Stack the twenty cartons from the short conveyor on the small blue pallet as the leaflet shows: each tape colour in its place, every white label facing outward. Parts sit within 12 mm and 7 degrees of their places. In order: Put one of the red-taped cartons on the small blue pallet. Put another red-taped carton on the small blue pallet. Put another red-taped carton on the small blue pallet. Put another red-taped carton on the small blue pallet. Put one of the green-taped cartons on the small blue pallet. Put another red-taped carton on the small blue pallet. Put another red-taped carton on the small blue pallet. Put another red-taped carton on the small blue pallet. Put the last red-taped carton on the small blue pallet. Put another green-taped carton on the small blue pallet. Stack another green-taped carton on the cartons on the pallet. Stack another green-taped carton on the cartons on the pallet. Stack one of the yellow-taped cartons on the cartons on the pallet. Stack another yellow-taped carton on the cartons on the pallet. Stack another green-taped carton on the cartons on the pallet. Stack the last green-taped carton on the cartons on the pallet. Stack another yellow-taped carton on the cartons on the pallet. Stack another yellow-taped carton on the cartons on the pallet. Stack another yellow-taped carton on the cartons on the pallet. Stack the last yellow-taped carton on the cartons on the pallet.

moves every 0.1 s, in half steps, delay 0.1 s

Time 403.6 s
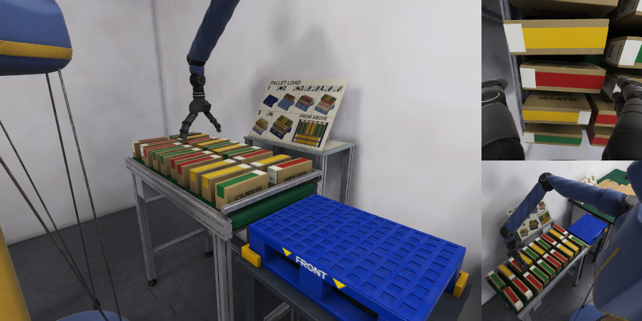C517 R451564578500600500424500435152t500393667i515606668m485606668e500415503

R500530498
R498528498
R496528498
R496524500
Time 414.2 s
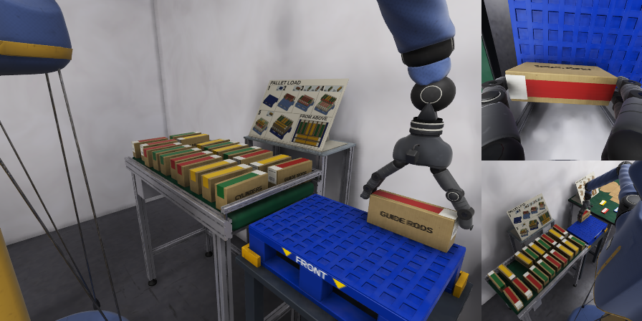C517 R604572389500600500436500577152t500397669i515604670m485603669e528411353

R494448502t500497498i500502499m500502499
R483440509500498500500t500497498
R469438520500492500500t500498499m500502499
R448448537500486500500
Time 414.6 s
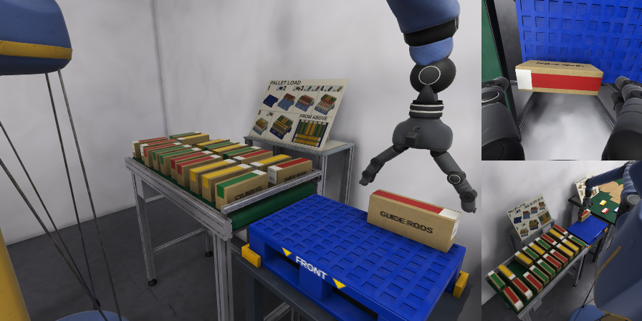C517 R601561391501600500434500575152t500394667i515605669m485605669e523410343

R429462552500480502500
R408478570500472502500t500499500
R397490578500468502500
R389498583500468502500i500501499
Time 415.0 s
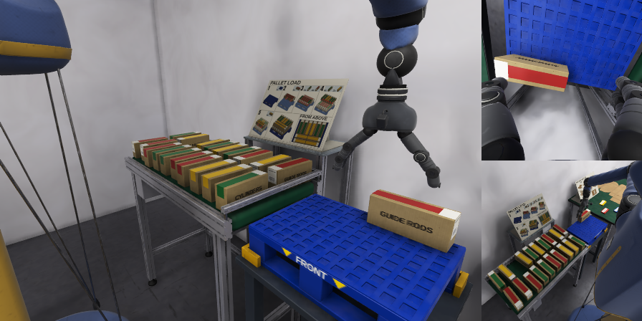C517 R584556404501600500421501562152t500392667i515605669m485606668e520408337

R389498585500468502500
R387496585500466502500
R389496585500466502500e520492533
R389496583500466502500
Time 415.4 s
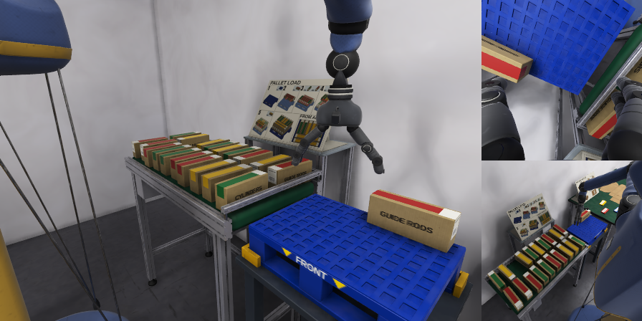C517 R561555422501600500409501541152t500392667i515606668m485606668e522407341

R387496585500466502500
R389496585502466502500
R389498585502466502500
R389496583500468502500
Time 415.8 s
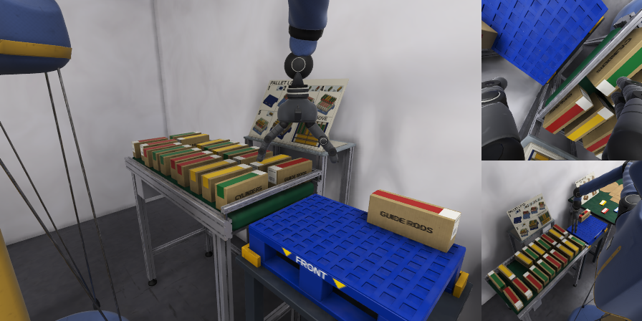C517 R537555439501600500401501517152t500392667i515606668m485606668e527408350

R389496585500468502500
R389496585500466502500
R389496583500466502500
R391496585500466500500
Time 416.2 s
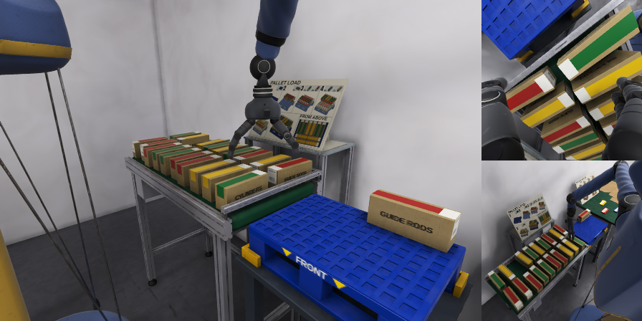C517 R514555457500600500400500493152t500392667i515606668m485606668e533412367

R389496583500466500500e526520607
R389496583500468502500
R391494585500468502500
R389496583500466502500
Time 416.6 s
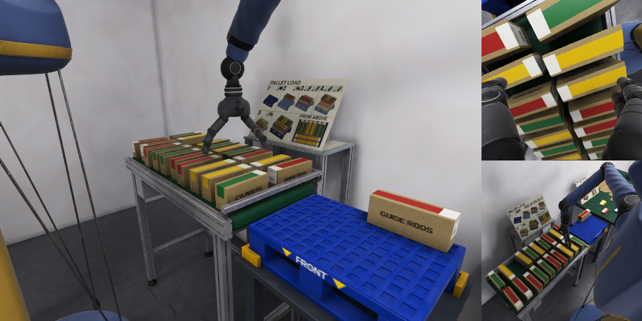C517 R491555475500600500405500469152t500392667i515606668m485606668e537417392

R389496583500466500500e504524638
R389498581500468500500e497524642
R391498583500468500500e489522645
R400500576500470500500
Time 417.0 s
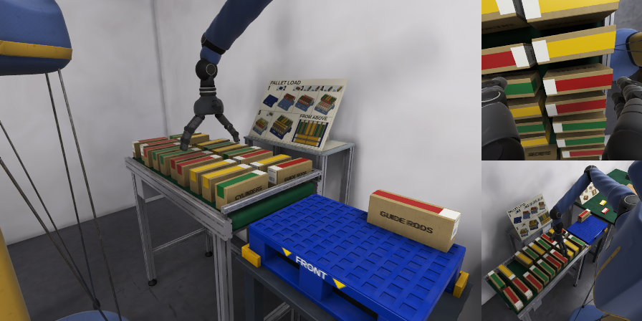C517 R468555492500600500415500447152t500392667i515606668m485606668e536422424

R414502565500474500500
R433506548500480502500
R452508533500486502500
R473508516502492500500
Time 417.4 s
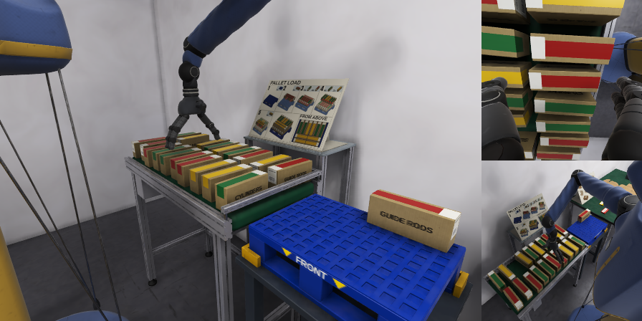C517 R454557503500600499424499434152t500392667i515606668m485606668e532427444

R488508507
R496504500
R496500500500500500500
hold
